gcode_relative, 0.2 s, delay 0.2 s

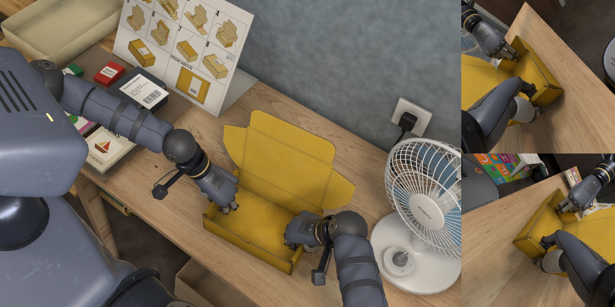R 496 -182 35, 25 -10 -96, -16 98 -15, 4, tips 16 45 124, 24 64 125, 7 63 124, -10 43 55, -22 42 50. L 460 49 32, 21 17 -96, -13 98 14, 4, tips 16 -40 123, 23 -60 124, 6 -59 123, -11 -44 55, -22 -42 51. Base. Camera -30 -393 1116, 46 38 -80, 64 -77 1

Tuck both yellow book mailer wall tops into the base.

T1 G91 G1 X-0.1 Y0.4 Z-4.4 A0.0 B0.0 C0.0 S0.0
T1 M100 (thumb) -0.8 -1.8 0.3
T2 G91 G1 X0.1 Y-0.5 Z-4.5 A-0.5 B0.1 C-0.1 S0.0
T2 M100 (thumb) -0.2 0.6 1.2
